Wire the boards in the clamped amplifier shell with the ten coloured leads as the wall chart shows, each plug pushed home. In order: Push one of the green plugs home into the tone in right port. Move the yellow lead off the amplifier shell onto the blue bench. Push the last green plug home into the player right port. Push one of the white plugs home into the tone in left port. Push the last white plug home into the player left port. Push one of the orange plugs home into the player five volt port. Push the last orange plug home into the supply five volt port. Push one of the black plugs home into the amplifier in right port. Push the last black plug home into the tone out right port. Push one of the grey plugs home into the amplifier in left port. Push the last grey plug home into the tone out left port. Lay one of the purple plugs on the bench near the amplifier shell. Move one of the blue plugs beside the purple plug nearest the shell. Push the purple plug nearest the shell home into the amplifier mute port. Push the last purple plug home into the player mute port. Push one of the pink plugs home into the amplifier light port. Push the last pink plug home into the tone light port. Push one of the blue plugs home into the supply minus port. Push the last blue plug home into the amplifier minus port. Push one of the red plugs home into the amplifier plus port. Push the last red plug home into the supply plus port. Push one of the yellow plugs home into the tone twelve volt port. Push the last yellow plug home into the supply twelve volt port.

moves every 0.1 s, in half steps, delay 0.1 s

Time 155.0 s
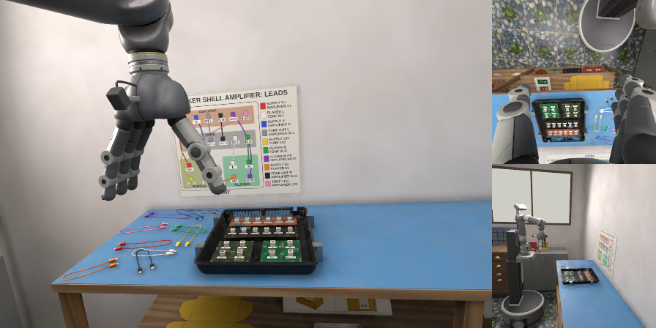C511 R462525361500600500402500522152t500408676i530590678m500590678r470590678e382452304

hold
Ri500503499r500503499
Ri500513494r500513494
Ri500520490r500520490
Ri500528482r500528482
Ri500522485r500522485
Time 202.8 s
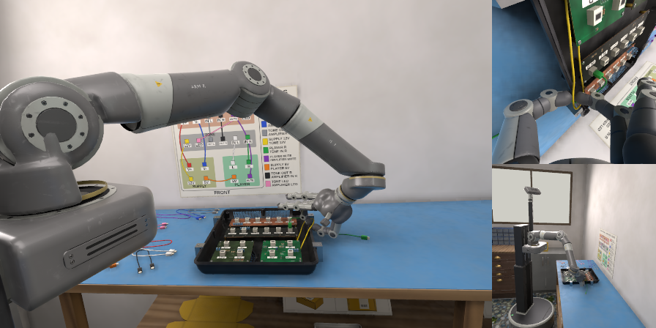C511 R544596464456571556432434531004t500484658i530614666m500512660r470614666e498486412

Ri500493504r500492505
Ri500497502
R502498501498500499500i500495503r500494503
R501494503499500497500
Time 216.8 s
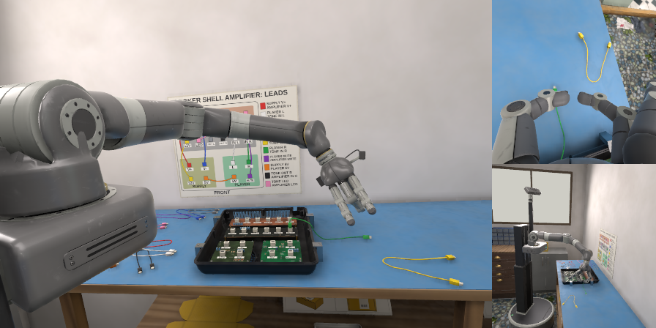C511 R580578448551581471468486406012t500481658i530624657m500516660r470624657e453502437

R496552524501474485500
R497560514501486492500
R500558506501494496500
R499548502
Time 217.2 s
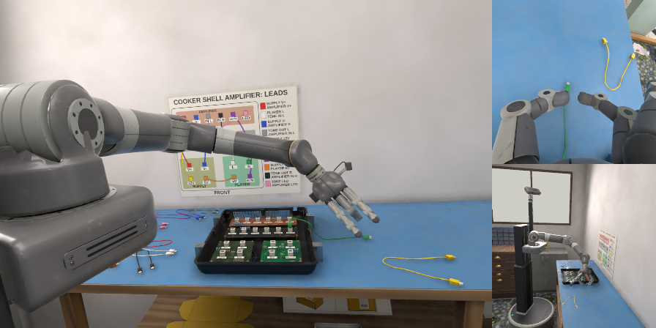C511 R579587454563576482487488402013t500481658i530624657m500517660r470625657e444510438

R500534500
R500518500501500498500
R500508500
R500502500
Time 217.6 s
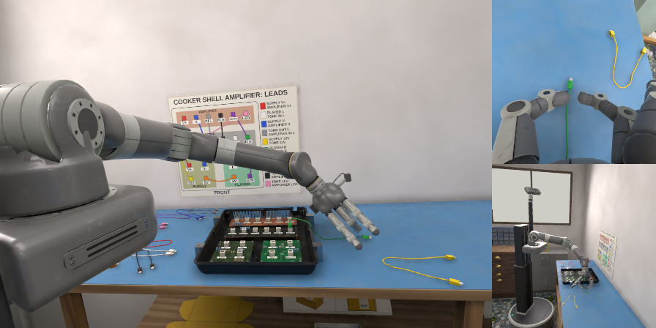C511 R579597454565575484489488401013t500481658i530624657m500517660r470625657e444515437

hold
hold
hold
R506500502501506503500
R512502502502512505500
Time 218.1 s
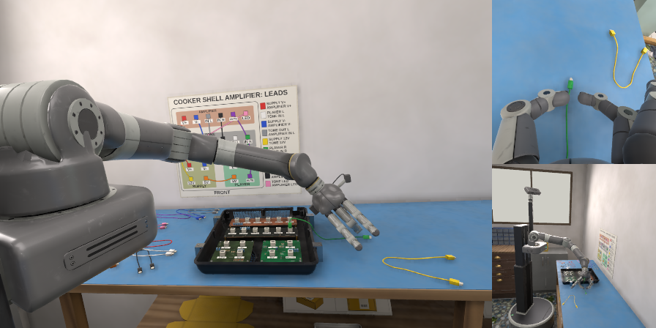C511 R579597454564575483488488401013t500481658i530624657m500517660r470625657e444516437

R518506502502518507500
R520508503502520507500
R521510501502516507500
R519514500502512505500
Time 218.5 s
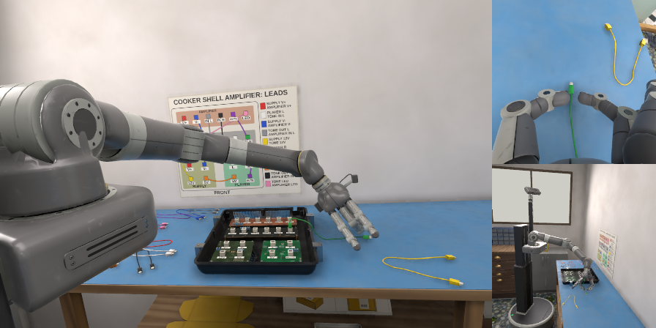C511 R583598455558578476475489404013t500481658i530624657m500517660r470625657e454516435

R513518500501508503500
R507518498
R503516499
R503512499
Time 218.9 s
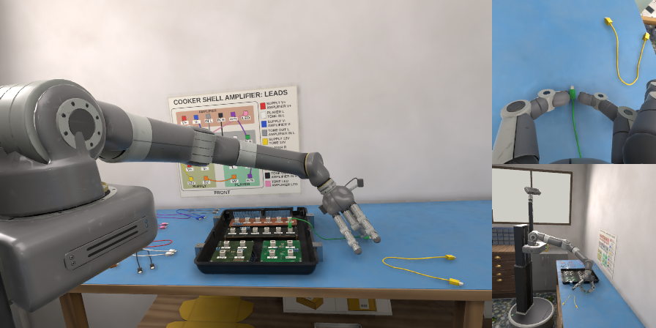C511 R585602455555579474471489405013t500481658i530624657m500517660r470625657e461518433

R502508501
R502504501
hold
hold
hold
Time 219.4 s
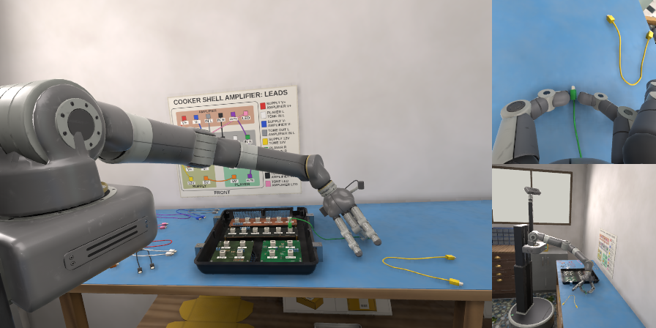C511 R586604455555579474471489405013t500481658i530624657m500517660r470625657e462520432

hold
R502500501
hold
R500500500
hold
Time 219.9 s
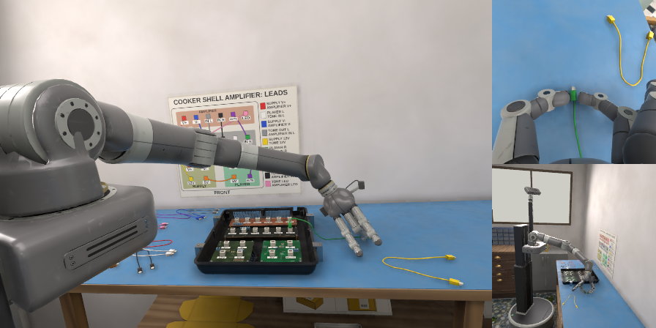C511 R586604455555579474471489405013t500481658i530624657m500517660r470625657e463520432

Rt500505500m500495500
hold
Rt500505500m500495500
Rt500504500m500495500
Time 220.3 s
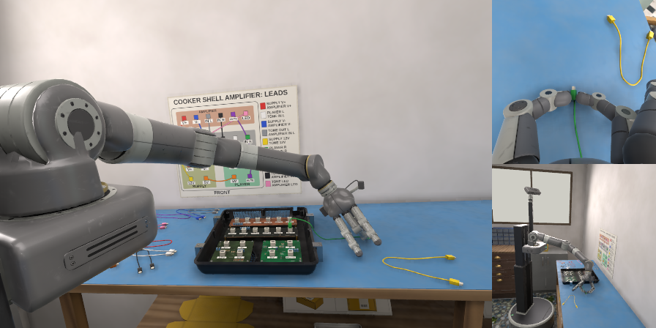C511 R586604455555579474471489405007t500483658i530624657m500514660r470625657e463520432

Rt500504500m500495500
Rt500500499m500498498
Rt500501498i500496503m500494496r500496503
Rt500503497i500493506m500491494r500493506
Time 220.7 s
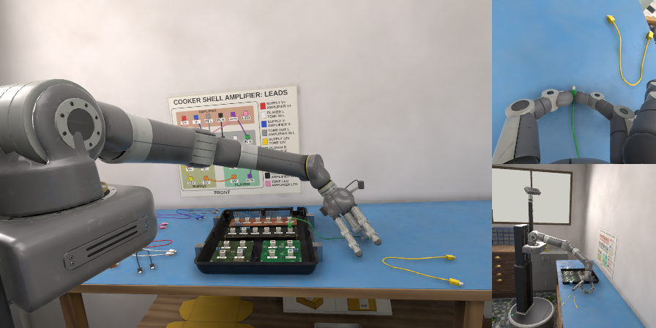C511 R586604455555579474471489405003t500486658i530624657m500511661r470625657e462520432

Rt500505497i500492506m500491495r500493506
Rt500506497i500492506m500491495r500492506
Ri500492506r500492506
R500494500i500492505r500492506
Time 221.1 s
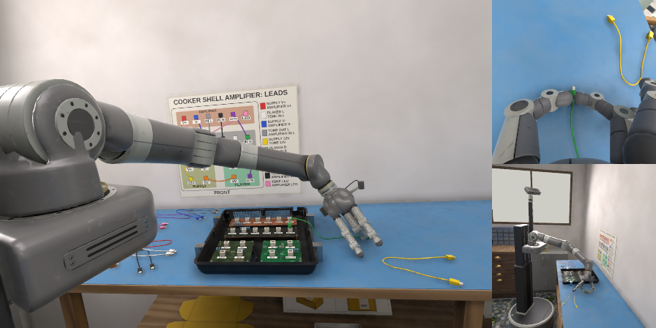C511 R586604455555579474471489405002t500485658i530615664m500511660r470616664e463520432

R500484500i500492505r500492505
R500472500i500492505r500492505
R500468500i500492505r500492505
R500472500i500492504r500492505
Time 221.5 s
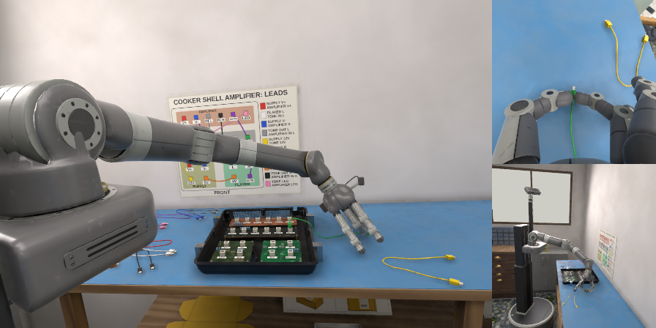C511 R586600455555579474471489405002t500486658i530607669m500511660r470607670e462518433

R500484500i500492504r500492504
Ri500493504
R500498500
Ri500497502r500496501
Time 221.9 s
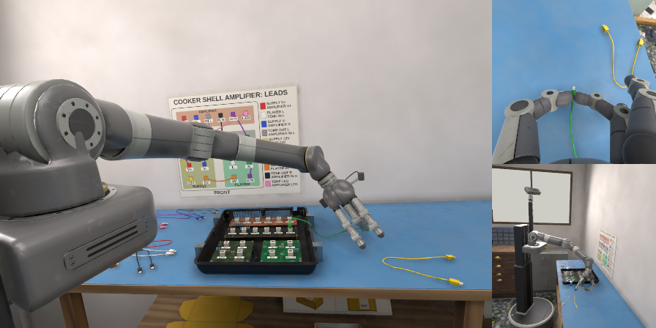C511 R586597455555579474471489405002t500486658i530598674m500511660r470598675e461515433

hold
R496494499t500508495i500500499m500486492r500499500
R490486499t500510494m500484490r500501500
R480472497501500503500i500500499m500483490r500501500
R466458494501500509500t500511494r500500501
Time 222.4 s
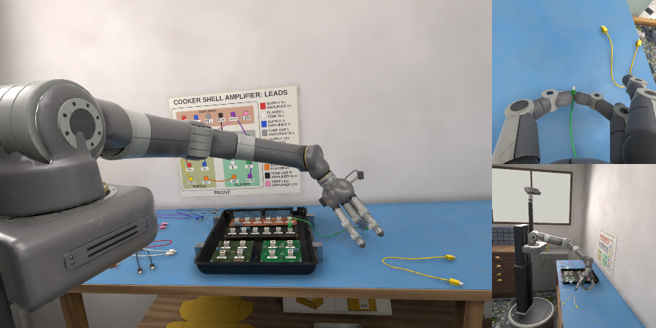C511 R585595455556579474471489405002t500486658i530595676m500510660r470595676e459514434

R450442491502500520500t500508495i500499501m500488493r500498501
R436428488501500532500t500509495m500486492
R422426487503500546500t500510494m500485491r500499500
R410434483503500558500t500511493m500483489
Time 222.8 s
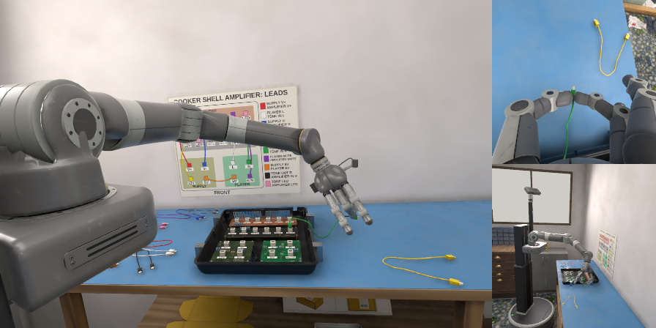C511 R574583453544586476474487404002t500486658i530595676m500510660r470594677e453499437

R403450481504500567500
R397466481503498571500
R392482481501496570500
R390498482501496570500
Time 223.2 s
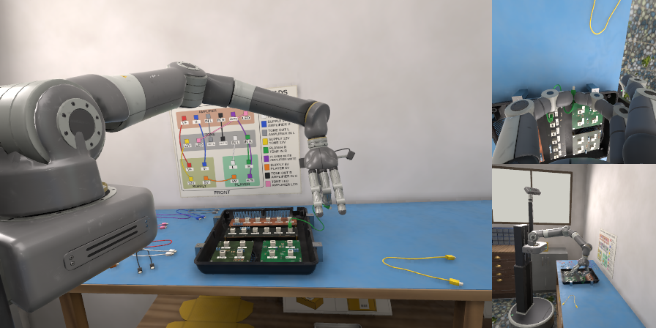C511 R551572449501598479483479404001t500486658i530594676m500510660r470594676e461477432

R398518483503496565500
R410536483502496556500
R427550485501496545500
R448558490499498532500
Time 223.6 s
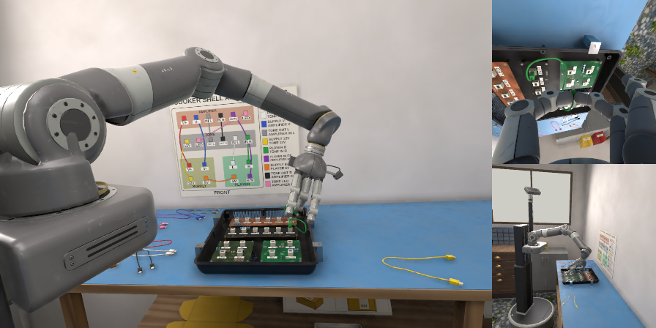C511 R530574446463591480495476403001t500486658i530594676m500510660r470594676e472473427

R468560495500500519500
R484556497501500509500t500509494m500485491
R494542498t500506496i500499500m500490494r500499501
R498528499t500505497m500492496
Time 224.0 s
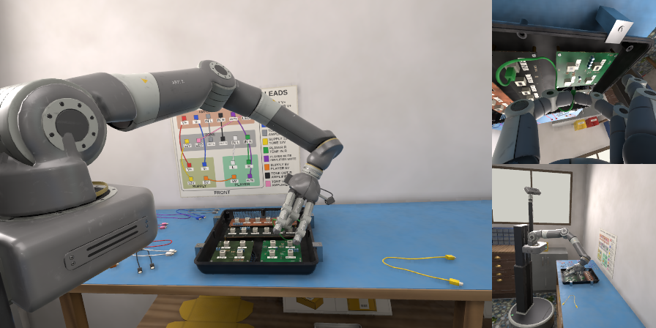C511 R519588444446581479502476403001t500486658i530594676m500510660r470594676e477482426

R500516500
R501506498i500501500
R501502498r500500499
hold
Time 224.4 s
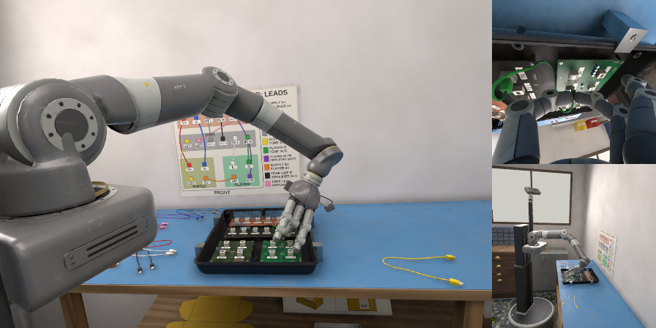C511 R519592444446581479502476403001t500486658i530593676m500510661r470594677e478485426

hold
R501508498504502499500
R501516496509504499500
R503518497
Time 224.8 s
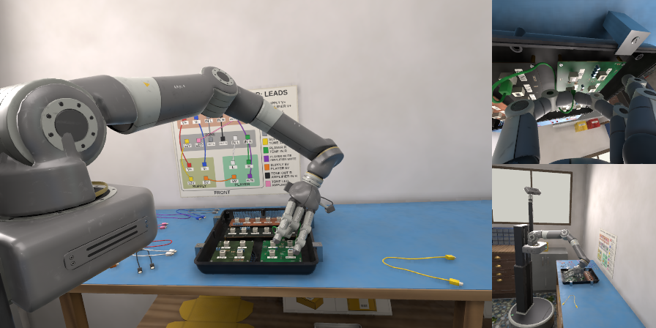C511 R519594444446582481501479402001t500486658i530594676m500511661r470594676e478485426

R502514501503502499500
R504506501503504492500
R507498498503504484500e466484518
R507492498505504480500
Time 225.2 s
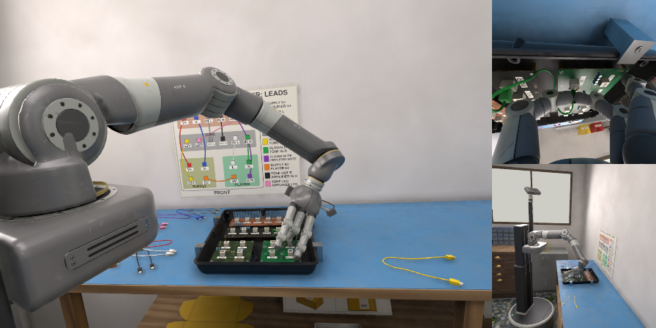C511 R520596444449585485498481402001t500486658i530594676m500511661r470594676e477485427

R504494499507504481500m500491495r500501500
R507496498506504483500m500492495
R508496496504504482500
R505496498505502480500
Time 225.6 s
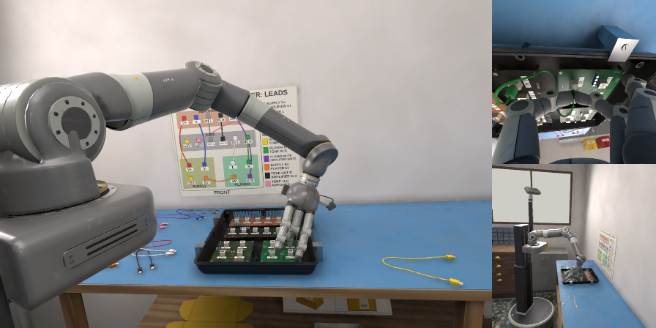C511 R522595443460591491493487401002t500486658i530594676m500511661r470595676e469480430

R505496498507502481500
hold
hold
R502500501498500499500
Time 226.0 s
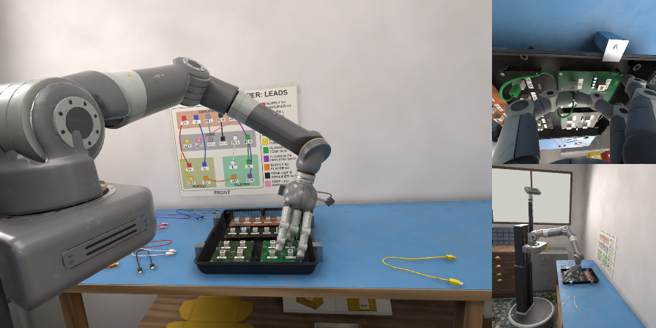C511 R523595443470595494490491401001t500486658i530594676m500511661r470595676e461477432

hold
hold
hold
R497494501501500496500
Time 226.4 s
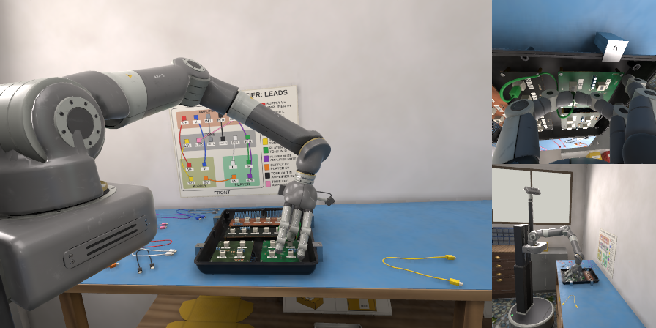C511 R523595443470595494490490401002t500486658i530594676m500511661r470595676e461477433

R496488501500500494500
R498484499
R504484499503500499500
R514490496
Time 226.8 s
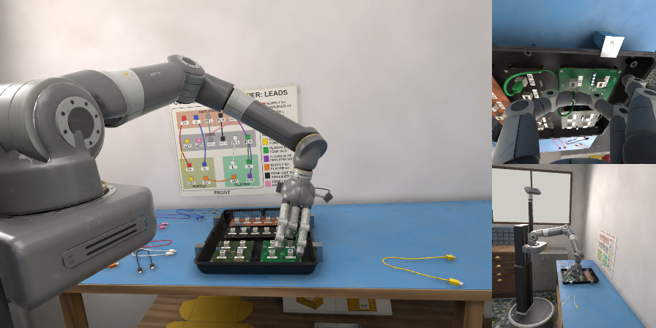C511 R523592443473596494490491401002t500486658i530594676m500511661r470595676e458475433

R519496494502500501500
R514500496
hold
hold
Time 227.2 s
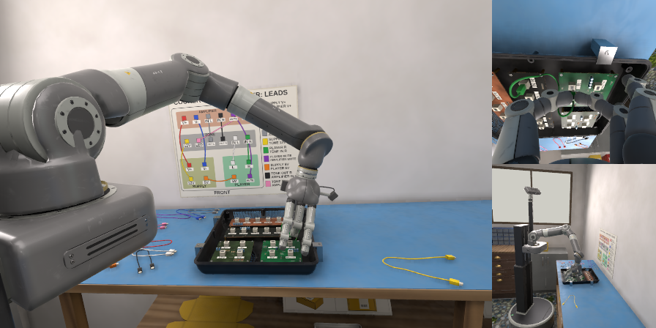C511 R526591443473596496490492401002t500486658i530594676m500511661r470595676e461474432

hold
hold
R500504500
R499506502
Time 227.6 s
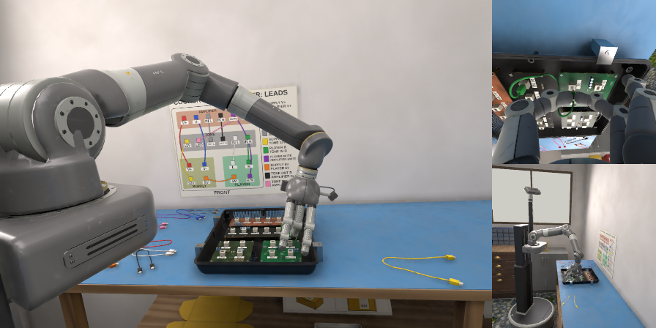C511 R526591443473596496490492401002t500486658i530594676m500511661r470595676e461474432

R499508502
R499508502
R500506500
R500504500
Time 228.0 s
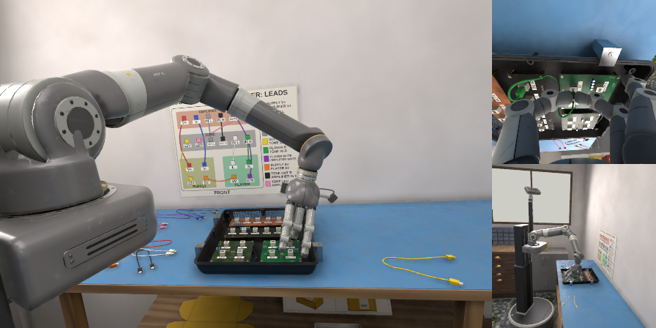C511 R526593443473596496490492401002t500486658i530594676m500511661r470595676e461475432

R500504500
R498504499
Rm500491495
R500502500t500506497m500489494
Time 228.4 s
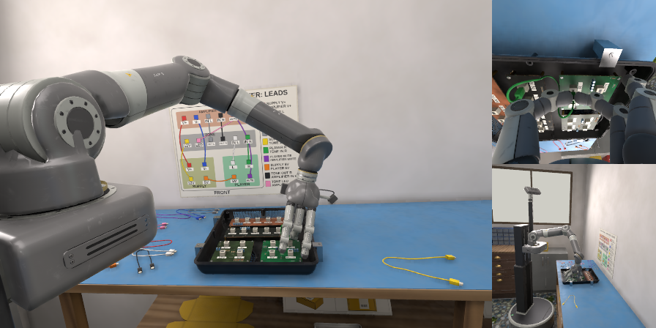C511 R526594443473596496490493401002t500486658i530594676m500511661r470595676e461476432

Rt500507496m500487492
Rt500508495m500486491
Rt500509494m500484490
Rt500510494m500483489
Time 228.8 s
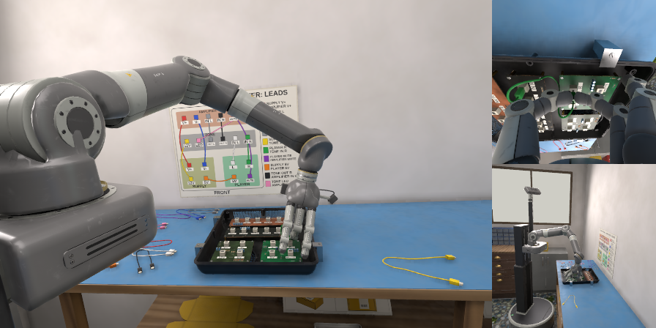C511 R526594443473596496490493401002t500486658i530594676m500511660r470595676e461476432

R498502499499500497500
R498502499498500489500
R496504499497500478500
R496504499497500471500e422506522
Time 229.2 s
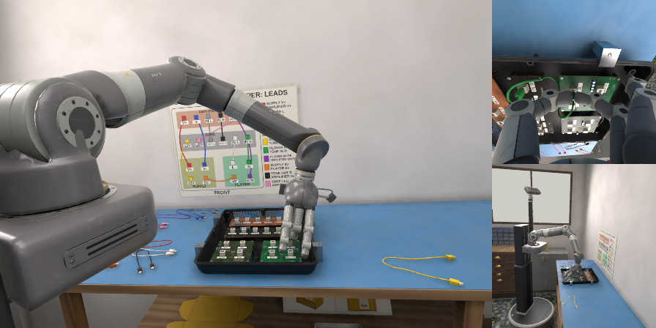C511 R526594443478597495489492401002t500486658i530594676m500511660r470595676e459476433

R496504499497500471500
R498506499497500478500
R498508499497500484500
R500508500499500491500
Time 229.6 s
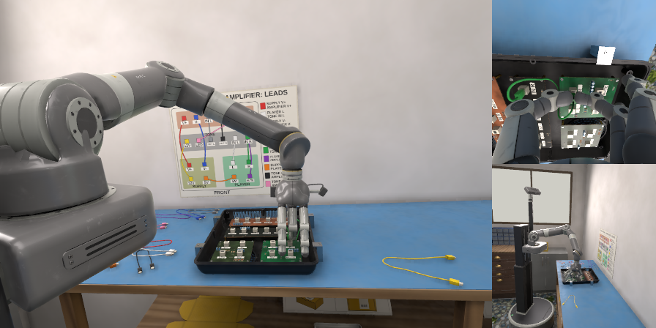C511 R526594443496600494488493401002t500486658i530594676m500511660r470595676e444476437

R500506500499500496500
hold
hold
R501510496t500515491i500501499m500476484r500501500
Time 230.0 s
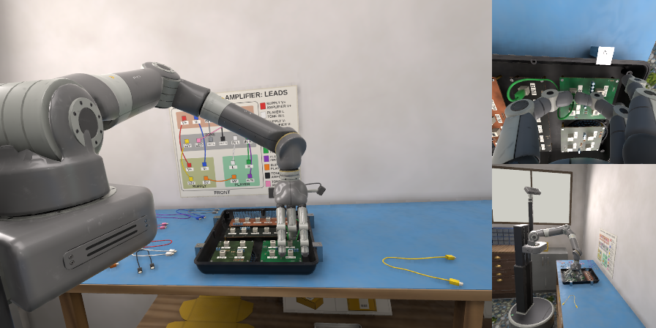C511 R526594443499600493487493401002t500486658i530594676m500511660r470595676e441477437

R503512497t500516490i500501500m500474482
R503514497r500499500
R501516496
R499518497i500499500
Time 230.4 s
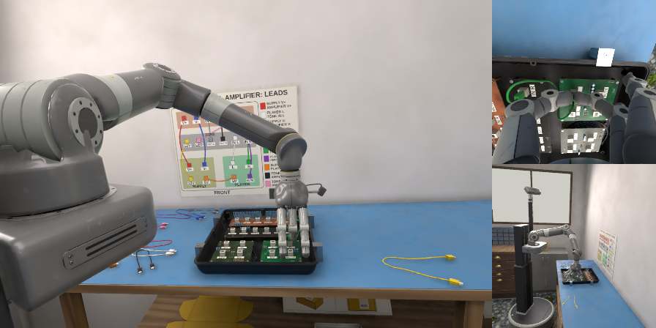C511 R526594443499600494487493401002t500486658i530596676m500511660r470595676e441477437

R497520497
hold
hold
R501504498t500508495m500486492
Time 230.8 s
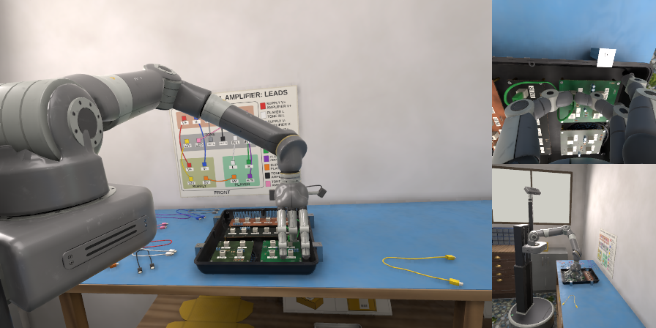C511 R526595443499600494487494401002t500486658i530594676m500511660r470594676e442478437

R500498500t500501500m500499500
R500496500500500500500t500498500m500501500
Rt500499500
R503494499t500498500m500502500
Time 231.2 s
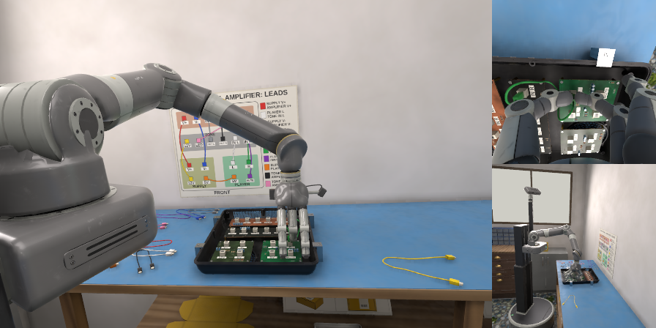C511 R526595443499600494487494401003t500485658i530594676m500511661r470594676e441477437

R503490499t500497500i500502499m500504500r500502499
R504478499t500492500i500514493m500510500r500514493
R507464498504500499500i500520489r500517491
R507448498509502499500i500520488m500506500r500521488
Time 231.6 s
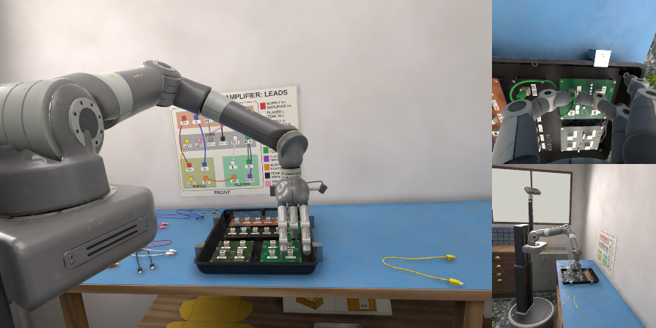C511 R527591443499600494487494401013t500481658i530602673m500517660r470601673e441476437

R498438499513504498500i500516489r500514490e488450487
R478434501516510497500i500511491r500512491e467446486
R458436506514516496500i500508494r500509493e449440482
R432444512508524496500r500506495e426444480
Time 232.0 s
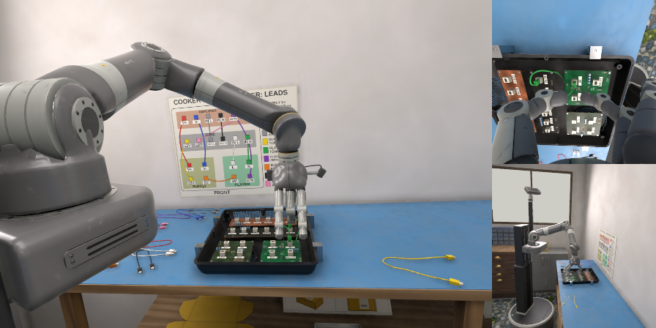C511 R525577443501600505482505402021t500477658i530621660m500521660r470619661e438465434

R410456515501530498500r500503498e405456480
R396470519494534498500i500501499r500501499e395472478
R387484520490536499500e390486476
R385496521489536496500e390502476
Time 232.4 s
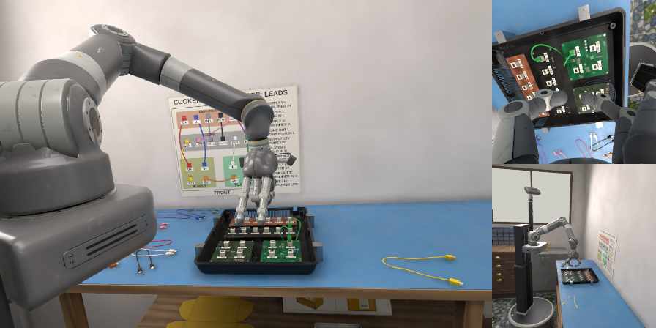C511 R504569446505600504459506409021t500477658i530624657m500521660r470625657e417455429

R386506523487534495500e392514475
R386518523483532494500
R384526523478528490500
R384528523477526488500
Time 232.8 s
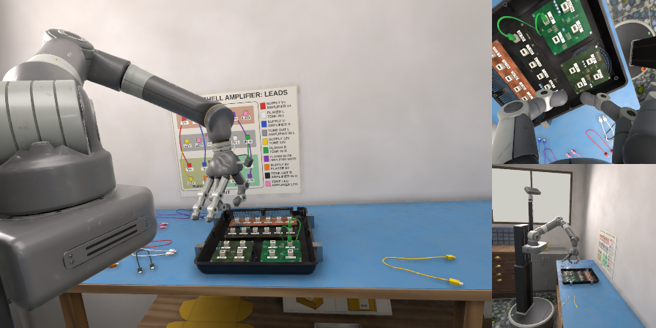C511 R478571451509599492436499423021t500477658i530625657m500521660r470625657e393457423

R384530523475524487500
R386532522471518486500e440560485
R392534524469514485500e454564492
R399538522469512485500
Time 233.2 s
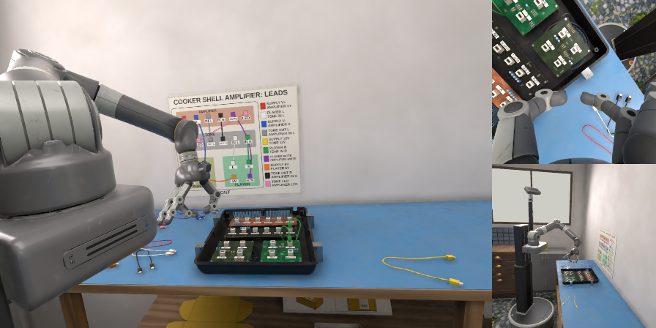C511 R452577455517594470425493435021t500477658i530625657m500521660r470625657e375468417

R409544519471510486500
R422550517475508487500
R433552515477506488500
R445550511481504489500
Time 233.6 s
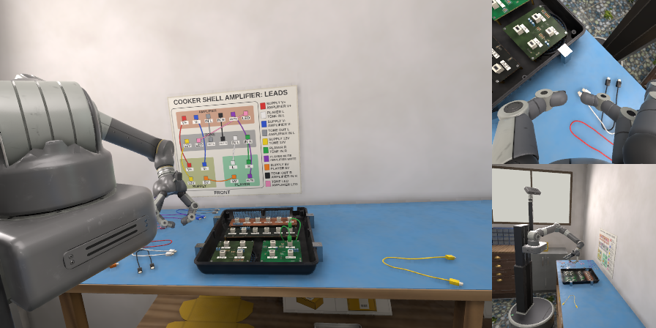C511 R435586459525584452420490441021t500477658i530625657m500521660r470625657e371481418

R459544509486504493500
R473532505491504497500
R484522503494502498500
R493514502
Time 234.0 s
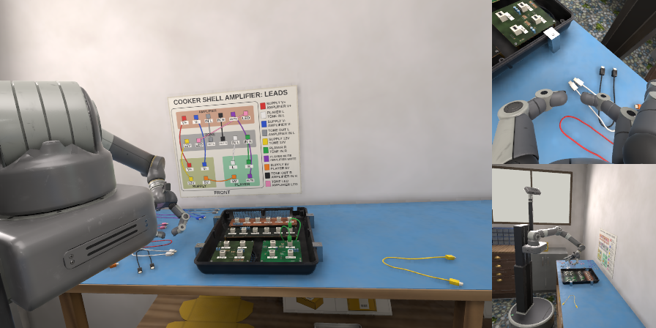C511 R425595461529575441417489445021t500477658i530625657m500521660r470625657e374492422

R498508499
hold
R500500500500500500500
hold
